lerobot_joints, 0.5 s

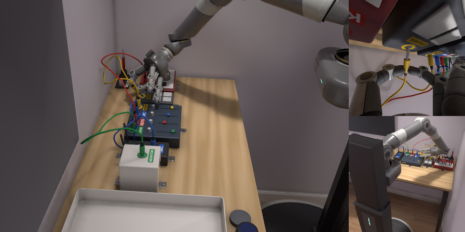R joints 18 73 -12 69 -72 -76 -16, 795 -97 882, 52 66 -54, -74 67 11, 5, tips 0 -17 157, 30 122 160, 0 12 159, -30 125 157. Torso joints 850. Base. Camera 436 1126 1564, 13 -83 -54, -98 -18 4
{"j1.pos": 18.2, "j2.pos": 73.0, "j3.pos": -12.0, "j4.pos": 69.4, "j5.pos": -71.5, "j6.pos": -75.6, "j7.pos": -16.5, "grip.pos": 3, "thumb_x.pos": 0.0, "thumb_y.pos": -16.7, "thumb_z.pos": 156.6, "index_x.pos": 30.3, "index_y.pos": 121.6, "index_z.pos": 159.7, "middle_x.pos": 0.0, "middle_y.pos": 11.6, "middle_z.pos": 159.1, "ring_x.pos": -30.3, "ring_y.pos": 124.8, "ring_z.pos": 156.9, "t1.pos": 850.5, "forward.pos": 0.0, "left.pos": 0.0, "turn_left.pos": 0.0}

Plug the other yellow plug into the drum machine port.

{"j1.pos": 18.2, "j2.pos": 72.7, "j3.pos": -12.7, "j4.pos": 69.8, "j5.pos": -72.2, "j6.pos": -75.7, "j7.pos": -16.8, "grip.pos": 0, "thumb_x.pos": 0.0, "thumb_y.pos": 3.1, "thumb_z.pos": 144.2, "index_x.pos": 30.3, "index_y.pos": 126.3, "index_z.pos": 154.9, "middle_x.pos": 0.0, "middle_y.pos": -20.0, "middle_z.pos": 135.4, "ring_x.pos": -30.3, "ring_y.pos": 126.1, "ring_z.pos": 155.9, "t1.pos": 850.4, "forward.pos": 0.0, "left.pos": 0.0, "turn_left.pos": 0.0}
